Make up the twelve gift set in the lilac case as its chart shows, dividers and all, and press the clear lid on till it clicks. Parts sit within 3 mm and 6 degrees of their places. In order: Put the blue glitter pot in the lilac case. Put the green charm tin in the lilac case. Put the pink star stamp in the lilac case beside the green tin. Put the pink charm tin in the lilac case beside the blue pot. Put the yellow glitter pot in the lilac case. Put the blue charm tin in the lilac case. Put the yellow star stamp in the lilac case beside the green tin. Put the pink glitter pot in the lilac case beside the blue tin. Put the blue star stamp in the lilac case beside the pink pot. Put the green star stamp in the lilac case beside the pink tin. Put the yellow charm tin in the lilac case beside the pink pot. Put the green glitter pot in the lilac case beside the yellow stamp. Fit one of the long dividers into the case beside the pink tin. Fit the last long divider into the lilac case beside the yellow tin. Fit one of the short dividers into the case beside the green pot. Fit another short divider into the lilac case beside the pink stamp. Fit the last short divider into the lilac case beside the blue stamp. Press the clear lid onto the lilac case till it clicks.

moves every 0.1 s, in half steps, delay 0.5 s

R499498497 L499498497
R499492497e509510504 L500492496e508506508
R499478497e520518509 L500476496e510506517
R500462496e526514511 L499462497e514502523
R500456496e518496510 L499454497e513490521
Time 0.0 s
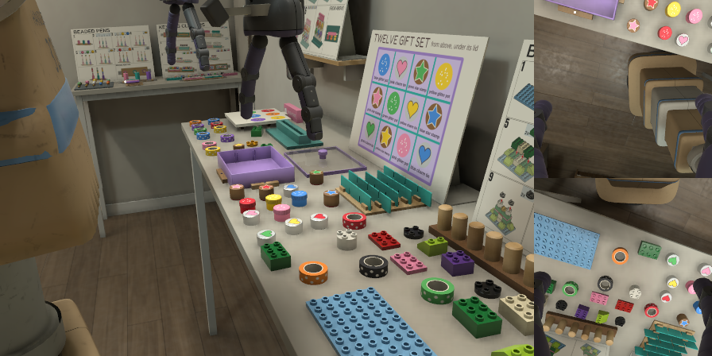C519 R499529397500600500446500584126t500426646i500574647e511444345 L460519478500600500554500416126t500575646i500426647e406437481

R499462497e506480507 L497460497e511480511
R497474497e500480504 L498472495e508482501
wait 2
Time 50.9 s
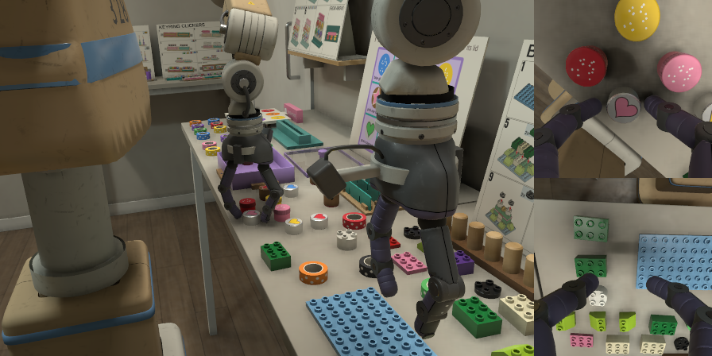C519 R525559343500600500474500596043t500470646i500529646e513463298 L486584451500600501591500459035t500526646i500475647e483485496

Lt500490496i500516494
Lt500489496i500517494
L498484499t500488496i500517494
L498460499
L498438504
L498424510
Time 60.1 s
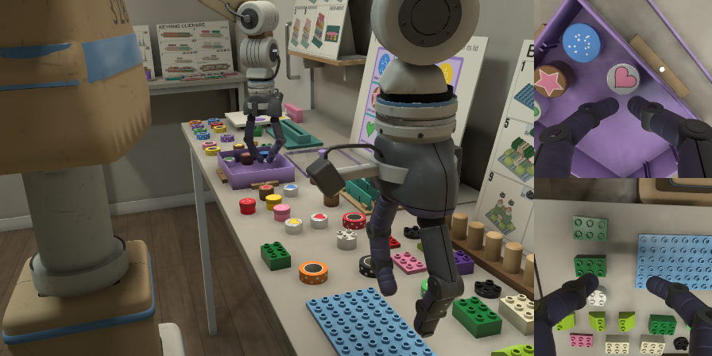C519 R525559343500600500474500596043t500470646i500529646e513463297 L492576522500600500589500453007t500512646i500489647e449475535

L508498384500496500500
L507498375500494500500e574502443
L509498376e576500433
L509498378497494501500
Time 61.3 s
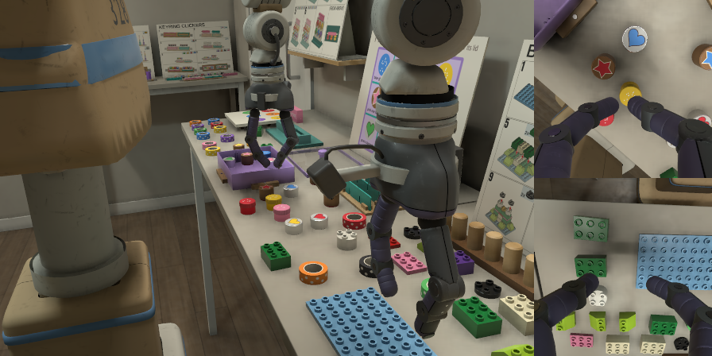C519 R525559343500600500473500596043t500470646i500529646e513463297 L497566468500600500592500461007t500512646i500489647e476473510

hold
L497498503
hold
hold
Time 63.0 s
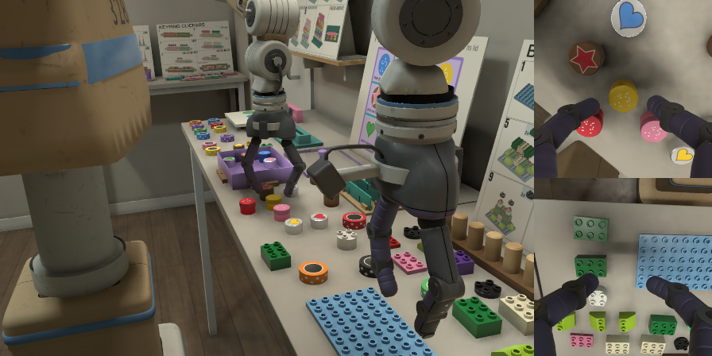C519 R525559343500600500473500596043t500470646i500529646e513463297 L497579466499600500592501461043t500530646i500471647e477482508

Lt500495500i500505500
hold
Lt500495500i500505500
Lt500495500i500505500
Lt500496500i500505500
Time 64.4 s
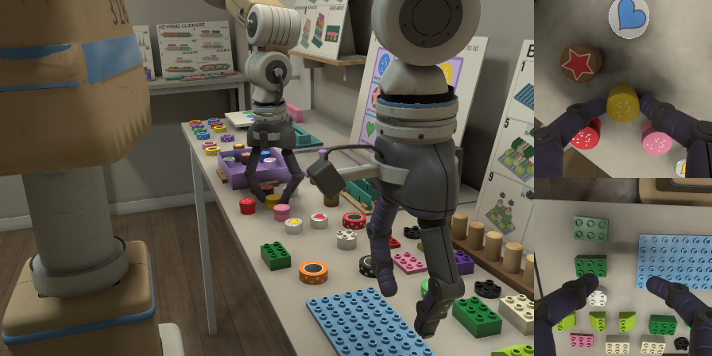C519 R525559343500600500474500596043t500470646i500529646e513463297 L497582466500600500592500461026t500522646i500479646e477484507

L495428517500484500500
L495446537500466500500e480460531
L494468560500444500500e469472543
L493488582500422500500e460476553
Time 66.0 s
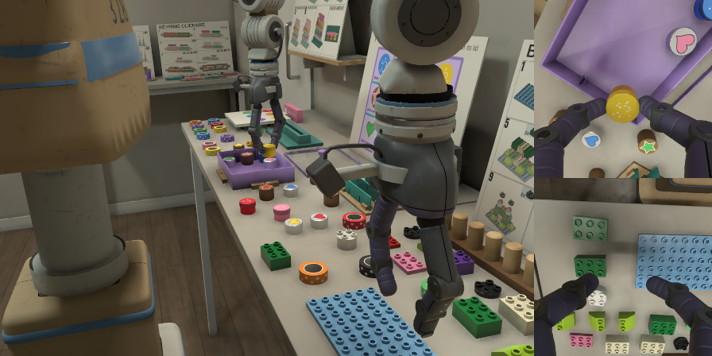C519 R525559343500600500474500596043t500470646i500529646e513463297 L495570507500600499556501583025t500521646i500480646e454474532

L496504498500500500500
hold
L498496499
Lt500492497i500512496
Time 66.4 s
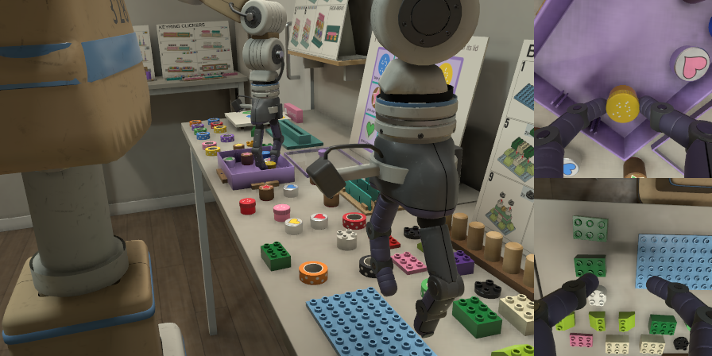C519 R525559343500600500473500596043t500470646i500529646e513463297 L495581510500600500550500587025t500521646i500480646e455481531

Lt500497499i500504499
Lt500501500i500499500
Lt500503500i500497500
Lt500505500i500495500
Lt500505500i500495500
hold
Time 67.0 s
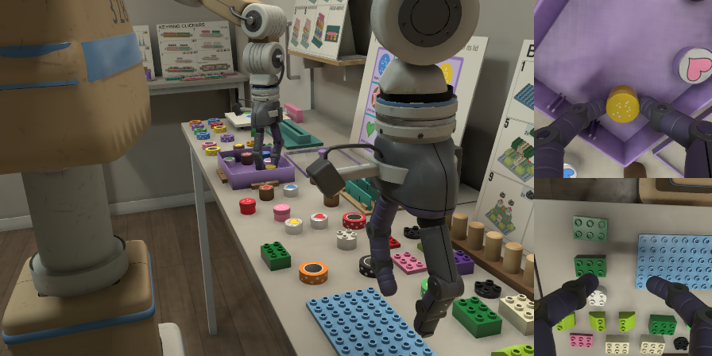C519 R525559343500600500474500596043t500470646i500529646e513463297 L495581510500600500550500587025t500521646i500479646e455482531

Lt500501500i500499500
L496498500
L487502505
L476504511
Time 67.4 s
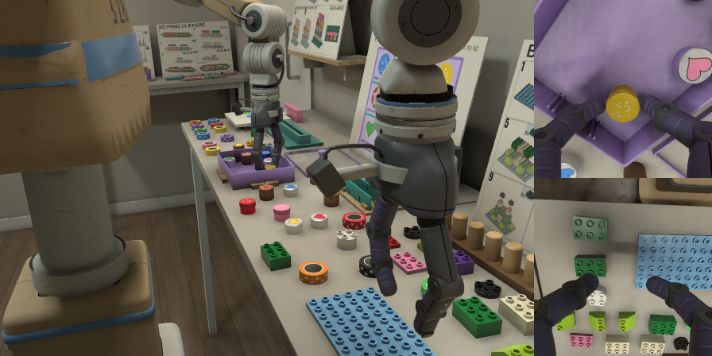C519 R525559343500600500473500596043t500470646i500529646e513463297 L495581510500600500550500587036t500526646i500474647e455482531

L472504514
L475504513
L484502506
hold
hold
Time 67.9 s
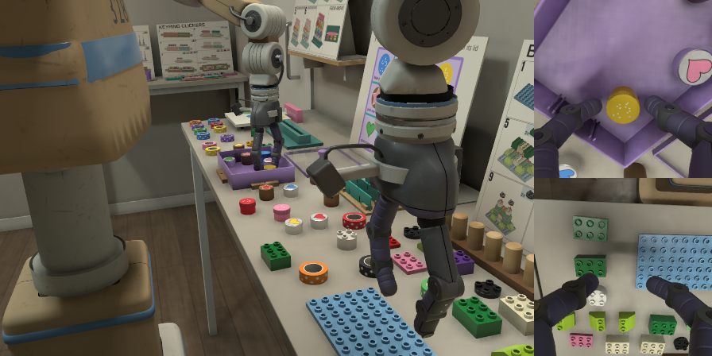C519 R525559343500600500473500596043t500470646i500529646e513463297 L493582511500600500550500587038t500528646i500473647e453482533

hold
hold
hold
hold
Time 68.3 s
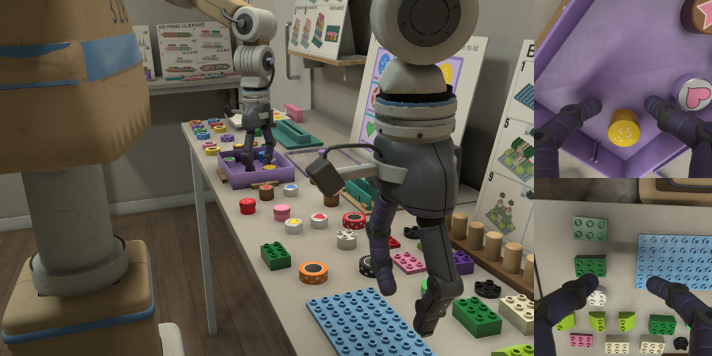C519 R525559343500600500474500596043t500470646i500529646e513463297 L489583513500600500550500587038t500528646i500473647e450482534

hold
Lt500488500i500512500
hold
Lt500488500i500513500
Lt500497499i500505498
Lt500494497i500510496
Lt500498499i500503499
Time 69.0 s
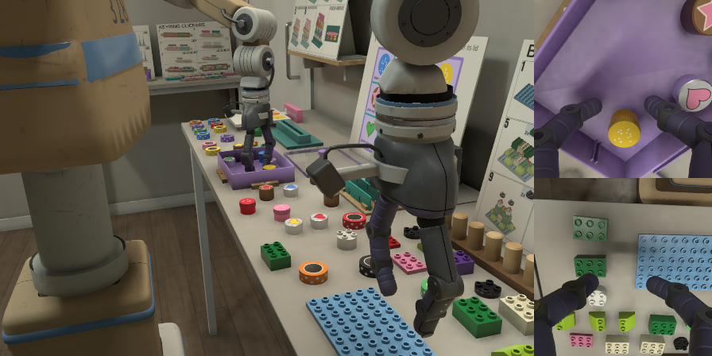C519 R525559343500600500473500596043t500470646i500529646e513463297 L489583513500600500550500587033t500525646i500475647e450482534

Lt500495499i500507498
Lt500493498i500510496
Lt500492497i500512495
Lt500503501i500497502
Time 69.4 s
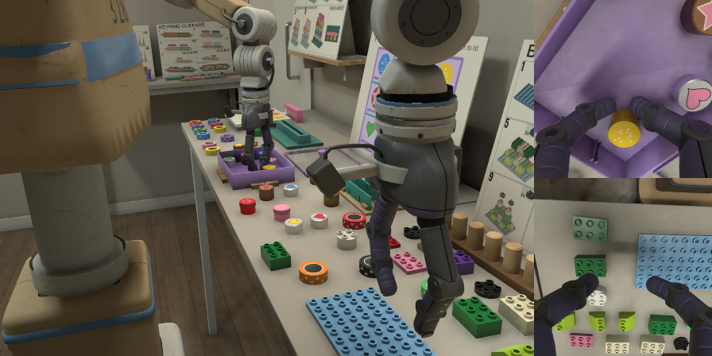C519 R525559343500600500474500596043t500470646i500529646e513463297 L489583513500600500550500587011t500514645i500487646e450482534

Lt500504503i500493504
L497496501500504500500
L501496498500506500500
L510498491
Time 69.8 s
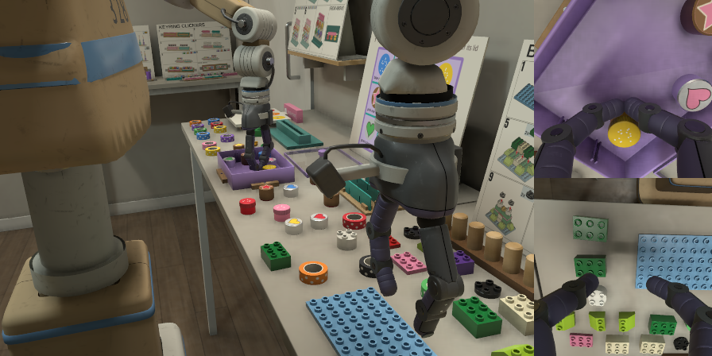C519 R525559343500600500474500596043t500470646i500529646e513463297 L489583513500600500550500587000t500508644i500495643e450482534

L519498486
L522498483
L521496485
L521496485
L515496489
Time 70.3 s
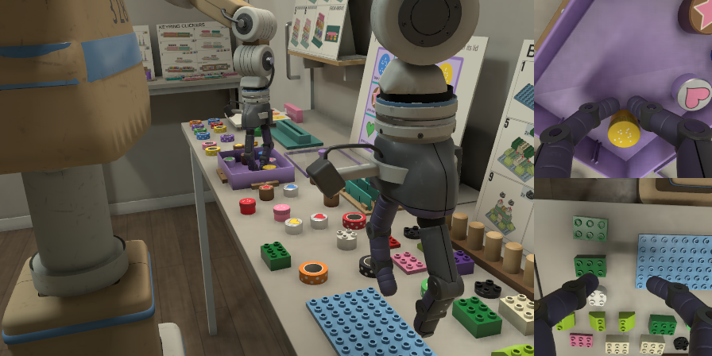C519 R525559343500600500474500596043t500470646i500529646e513463297 L490583513500600500552500586007t500512646i500489647e451482534

L508498492
hold
hold
hold
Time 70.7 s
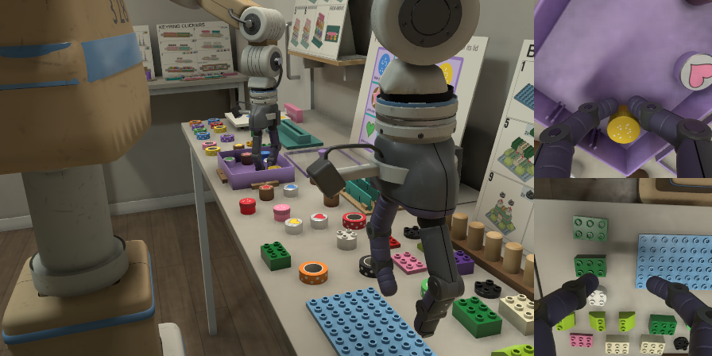C519 R525559343500600500473500596043t500470646i500529646e513463298 L495583510500600500552500586007t500512647i500489647e456483531

L495488502
L492474503
L493452501
L496436498500502500500
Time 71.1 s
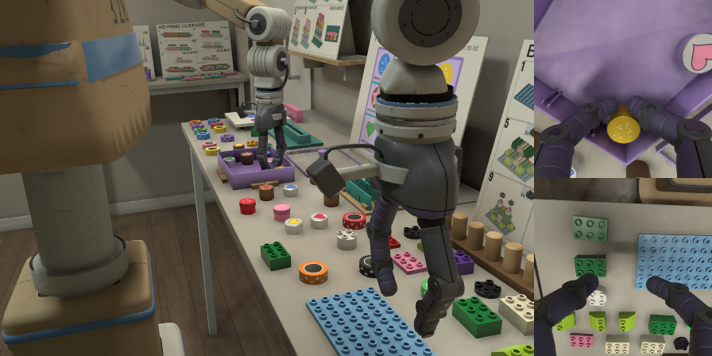C519 R525559343500600500473500596043t500470646i500529646e513463297 L497583508500600500552500586007t500512647i500489647e457483530

L501430487500516500500
L506438476500534500500
L513462460500554500500
L517482449500570500500
L520494437499586502500e550488460
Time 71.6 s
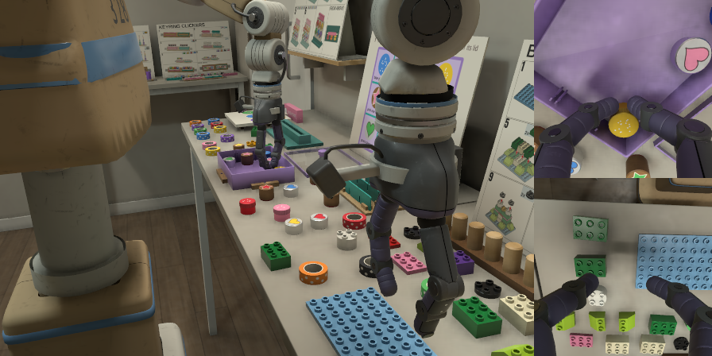C519 R525559343500600500474500596043t500470646i500529646e513463297 L496576509500600500552500585007t500512647i500489647e455479532

L523498430500596500500e554486455
L523498430500598500500
L522496433500592500500
L516498446500574500500
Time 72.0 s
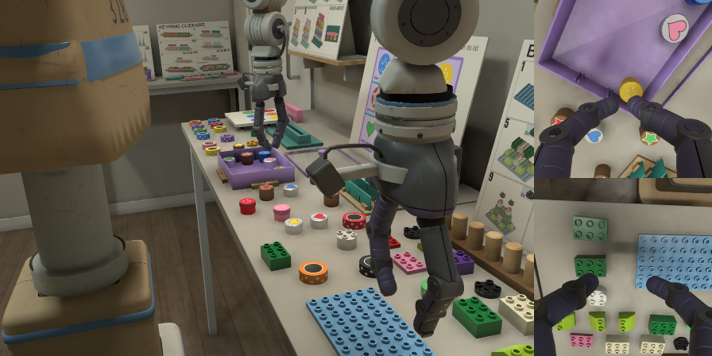C519 R525559343500600500474500596043t500470646i500529646e513463298 L498566503501600500574499568007t500512647i500489647e459474529

L510498461500554500500
L503498482500528500500
hold
L497498501
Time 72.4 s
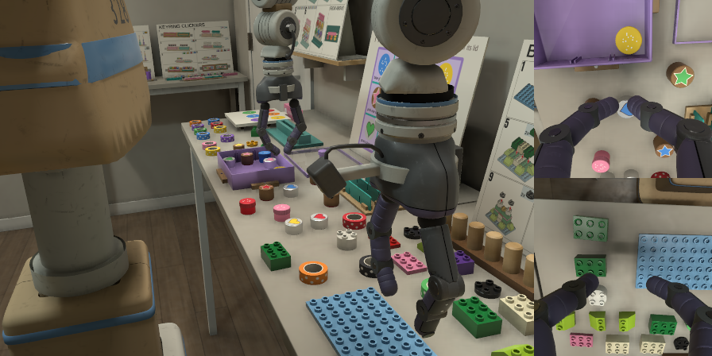C519 R525559343500600500473500596043t500470646i500529646e513463297 L503566489500600500600500508007t500512647i500489647e469471520

hold
L498500499t500505500i500495500
L498514499501508498500t500517500i500483500
L497532501501516498500t500517500i500483500
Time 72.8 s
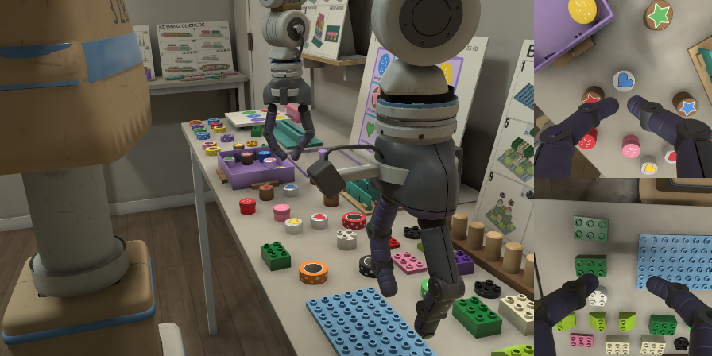C519 R525559343500600500473500596043t500470646i500529646e513463297 L505566482500600500597501475007t500512647i500489647e472471516

L497542501500516500500
L497542501500512500500t500504499
L496536500
L497530501
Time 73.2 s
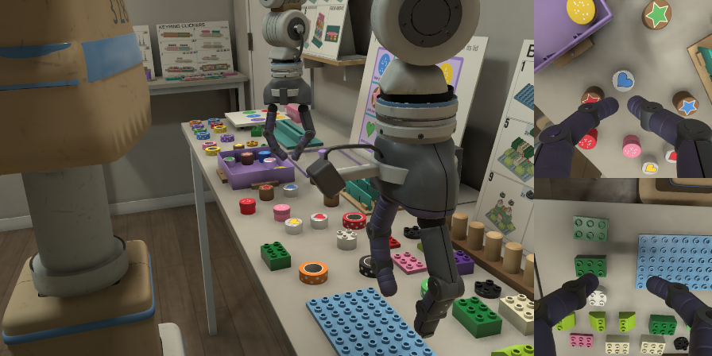C519 R525559343500600500474500596043t500470646i500529646e513463297 L506567482500600500597500474013t500515647i500486647e472472516

L497526501
L497524501
L498522499
L498520499
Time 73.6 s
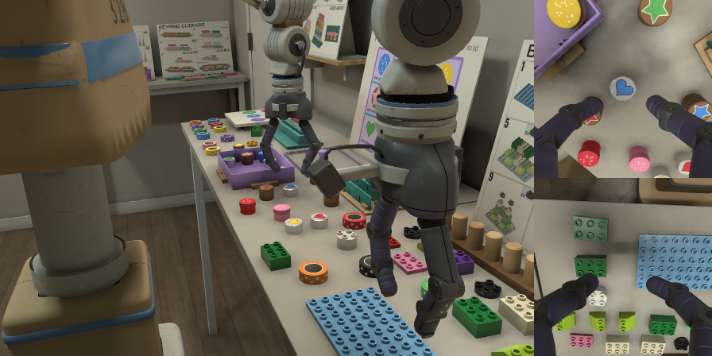C519 R525559343500600500474500596043t500470646i500529646e513463297 L506574482500600501594501465042t500530646i500471647e473476514

L497514501
hold
hold
hold
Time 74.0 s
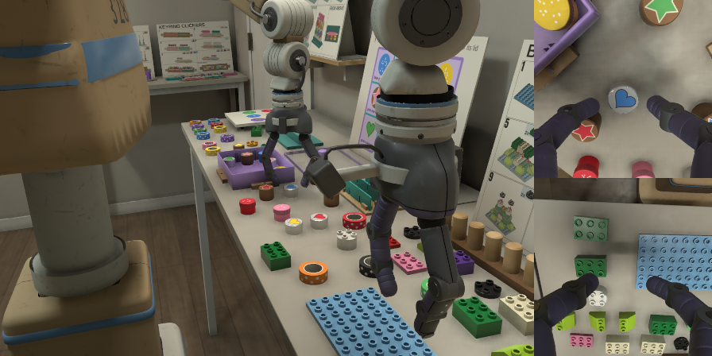C519 R525559343500600500473500596043t500470646i500529646e513463297 L506581482500600501594500465043t500530646i500471647e474481513

Lt500496500i500506499
hold
Lt500496500i500505500
Lt500496500i500504500
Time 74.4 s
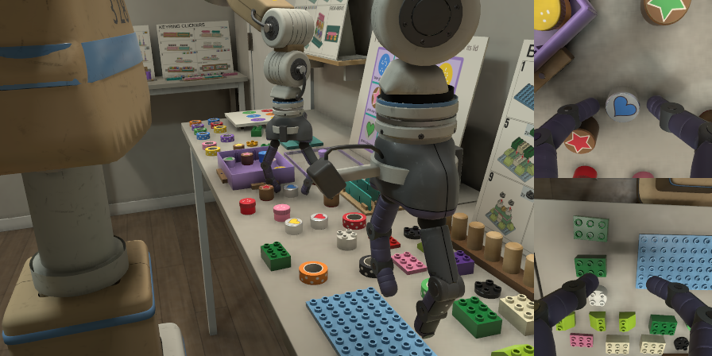C519 R525559343500600500474500596043t500470646i500529646e513463297 L506584482500600501594500465043t500530646i500471647e474482513

Lt500496500i500504500
Lt500496500i500505500
Lt500499500
Lt500497499i500505498
Lt500493498i500511496
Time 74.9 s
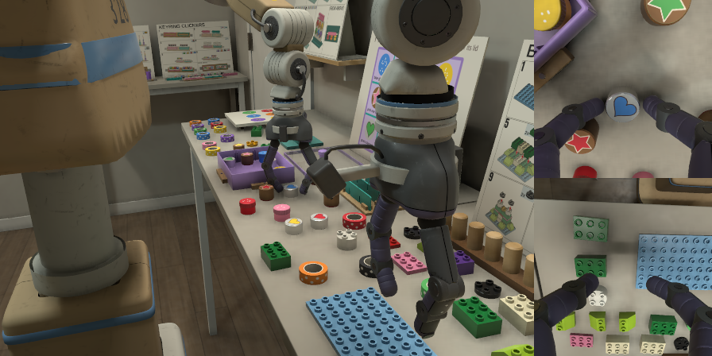C519 R525559343500600500474500596043t500470646i500529646e513463297 L506584482500600501594500465033t500526646i500476646e474482513

Lt500489496i500515494
L496484498i500514495
L496460498t500489496i500515495
L495436502t500489497
L492424508e492448514
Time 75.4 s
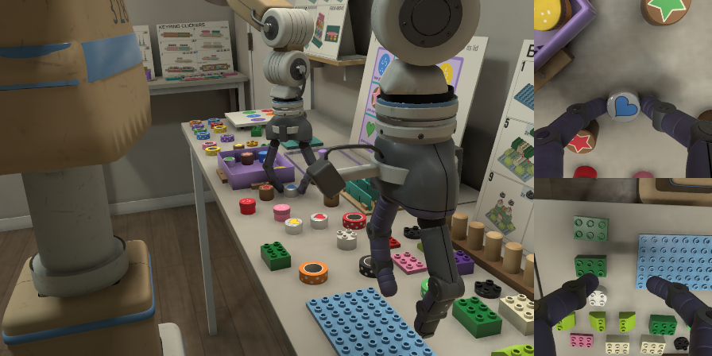C519 R525559343500600500473500596043t500470646i500529646e513463297 L506584482500600501594500465028t500523646i500479647e474482513

L481430520499504502500e482450523
L465450537499508502500e467466536
L447472558500510500500e449478554
L430490577500512500500
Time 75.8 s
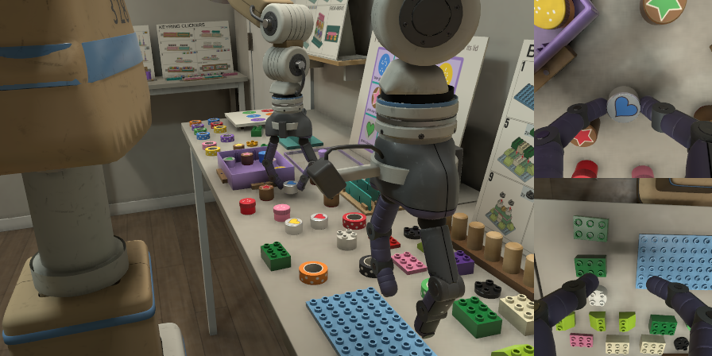C519 R525559343500600500473500596043t500470646i500529646e513463297 L505579482501600501594500465025t500522645i500480646e473478515

L425498583499514502500
L431504575499514502500
L446520560500510500500
L463542541500508500500
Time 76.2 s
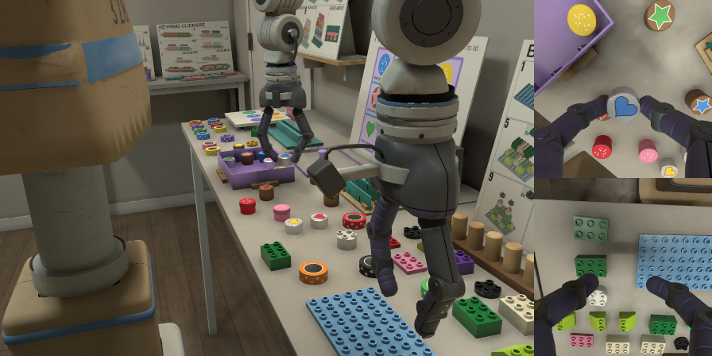C519 R525559343500600500473500596043t500470646i500529646e513463297 L501567487501600500592500461025t500522646i500480646e466470523

L477558523
L491558507
L497550501
L498536499
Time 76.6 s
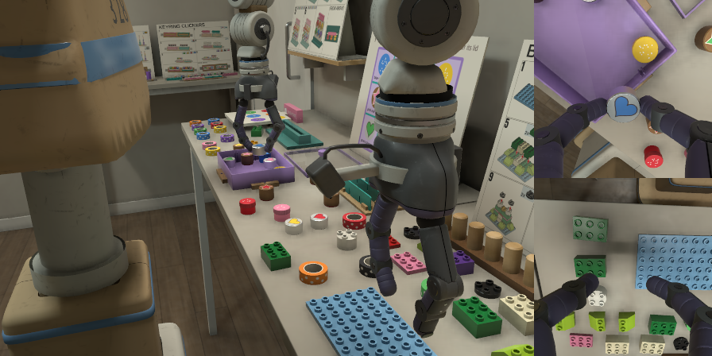C519 R525559343500600500474500596043t500470646i500529646e513463297 L487567503501600500588499453025t500521646i500480646e451470534

L498520499
L498508499
L498500499
hold
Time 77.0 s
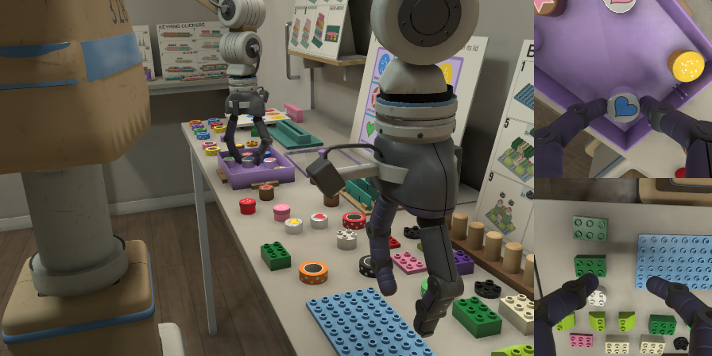C519 R525559343500600500474500596043t500470646i500529646e513463298 L483579508500600500587500451025t500521646i500480646e450477535

hold
Lt500495499i500508498
Lt500501500i500501500
Lt500502500i500498500
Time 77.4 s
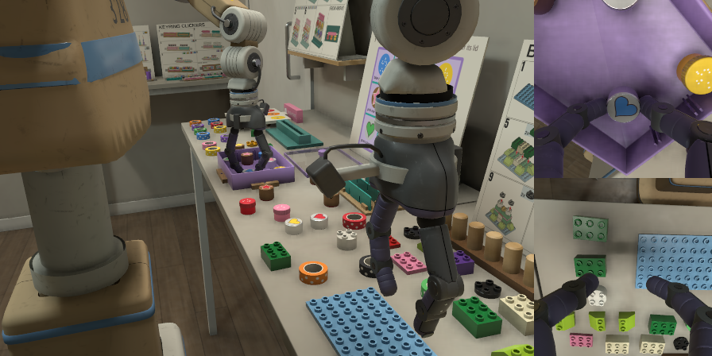C519 R525559343500600500473500596043t500470646i500529646e513463297 L483583508500600500587500451025t500521646i500480646e450479535

Lt500504500i500496500
Li500496500
hold
Lt500501500i500498500
Lt500501500i500498500
L502498505
L508498517t500501500
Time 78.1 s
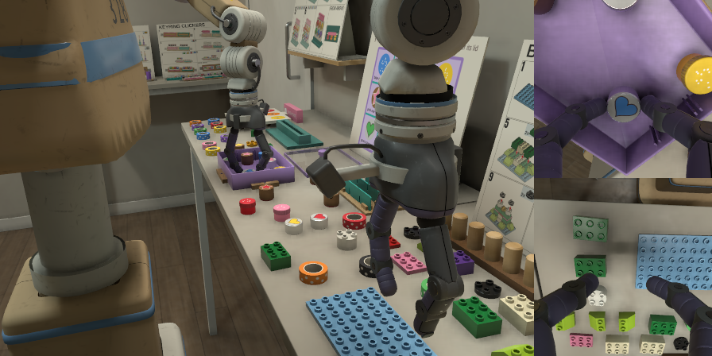C519 R525559343500600500474500596043t500470646i500529646e513463298 L483583508500600500587500451034t500526646i500475646e450479535

L512498523
L511496524
L509496519
hold
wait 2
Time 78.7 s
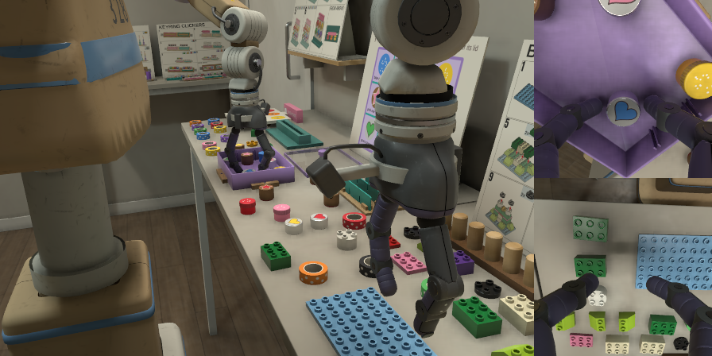C519 R525559343500600500473500596043t500470646i500529646e513463297 L484583509500600500587500451037t500527646i500473647e450479535

Lt500488500i500512500
hold
Lt500488500i500512500
Lt500497499i500505499
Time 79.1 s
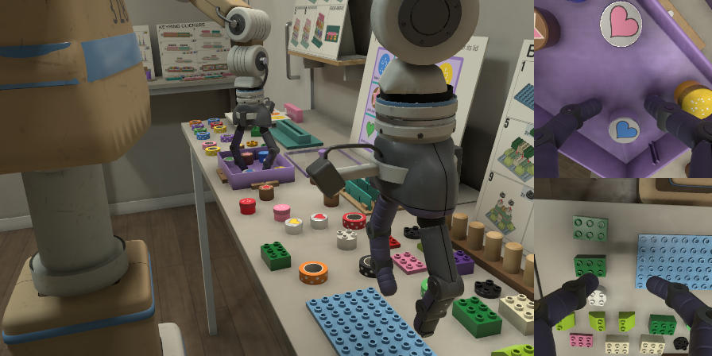C519 R525559343500600500474500596043t500470646i500529646e513463297 L487583513500600500587500451038t500528646i500473647e450479535

Lt500493498i500509497
Lt500498499i500503499
Lt500495499i500507498
Lt500502501i500497501
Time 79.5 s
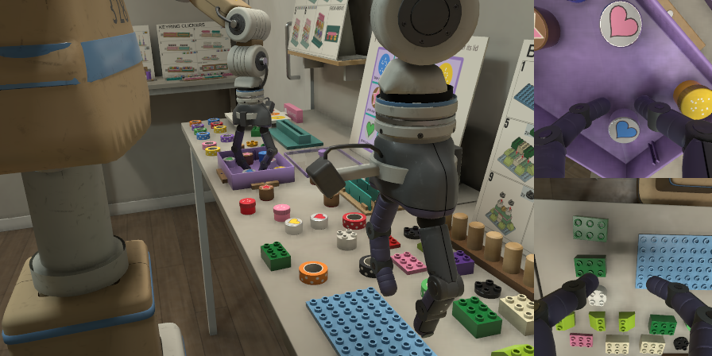C519 R525559343500600500474500596043t500470646i500529646e513463297 L487583513500600500587500451015t500516646i500484647e450479535

Lt500498500i500503500
Lt500502501i500497502
Lt500497499i500504499
L498498499500498500500t500502501i500498501
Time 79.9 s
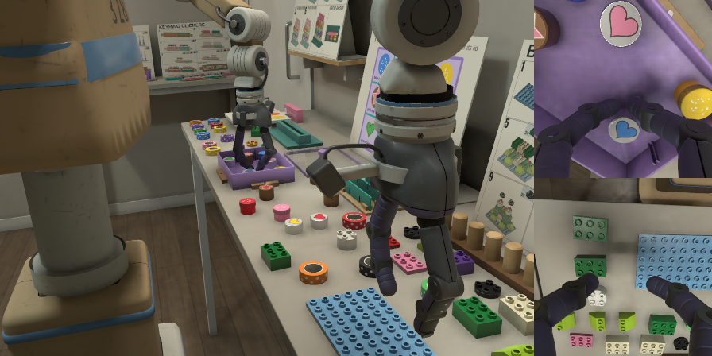C519 R525559343500600500474500596043t500470646i500529646e513463297 L487583513500600500587500451002t500510645i500491645e450479535

L495498496
L492498488t500502501
L488496482
L485496479
L485498479
L486498477
L490498483
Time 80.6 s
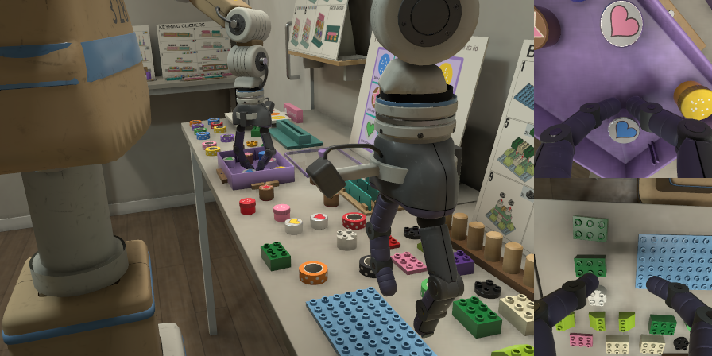C519 R525559343500600500474500596043t500470646i500529646e513463297 L486583513500600500588500452005t500512646i500490646e450479535

hold
hold
hold
L495498496500502500500
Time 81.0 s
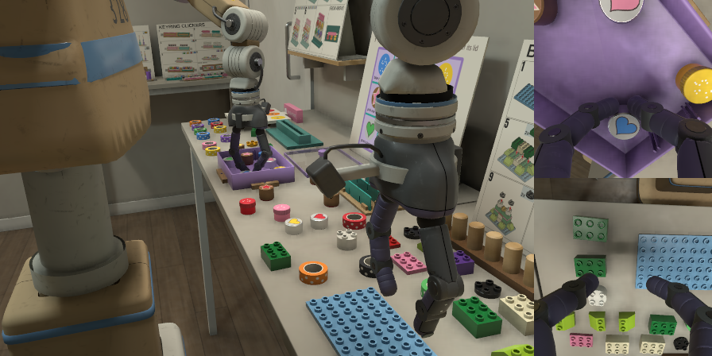C519 R525559343500600500474500596043t500470646i500529646e513463297 L484583508500600500588500452007t500512646i500489646e450479535

L494498493
L493496491500504500500
L495496491
L497498492500502500500
L496498494500502500500
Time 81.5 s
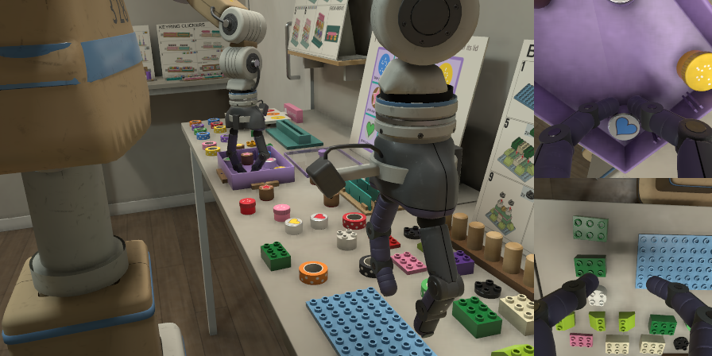C519 R525559343500600500474500596043t500470646i500529646e513463298 L483583507500600500587500452007t500512646i500489646e450479535

L495498496
hold
hold
hold
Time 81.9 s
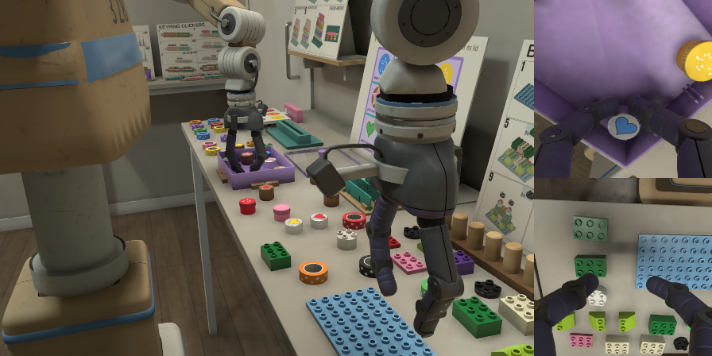C519 R525559343500600500474500596043t500470646i500529646e513463298 L482583505500600500586500450007t500512646i500489646e451480534

hold
L499486502
L500474504
L501454503
L498438504
L496432514500496500500
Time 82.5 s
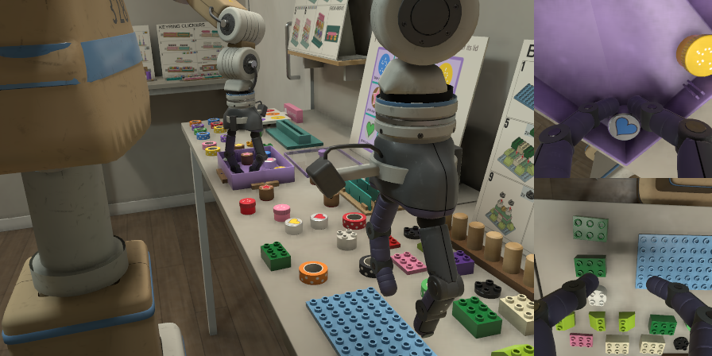C519 R525559343500600500474500596043t500470646i500529646e513463298 L482583504500600500586500449007t500512646i500489646e451480534

L493438532500490500500
L491460557500482500500
L487480581499474502500
L483494601501468503500
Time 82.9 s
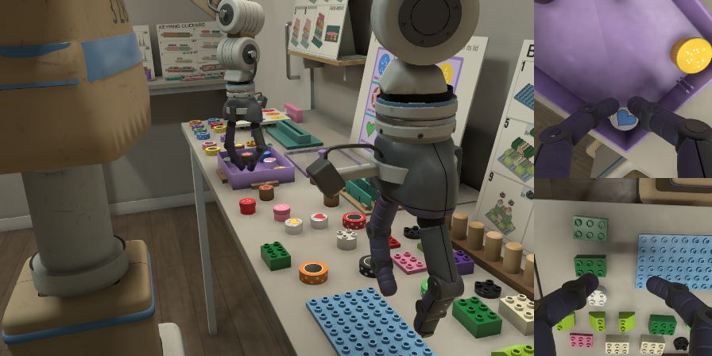C519 R525559343500600500474500596043t500470646i500529646e513463298 L482575505501600500586499449007t500512646i500489646e449475536

L482498614502466501500
L480498620502464501500e458498512
L480498620500462500500
L481496616503464499500
